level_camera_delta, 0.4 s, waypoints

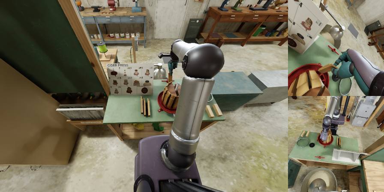R 217 517 605, 15 93 -32, 1 32 95, 0, tips 15 36 124, 16 56 125, 6 45 63, -10 43 56, -22 42 51. Base. Camera 773, 0 81 59, 100 0 0

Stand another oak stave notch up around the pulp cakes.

R501513487497498498500t502510497i501492497m500500500r500500500l501499501 B500500500
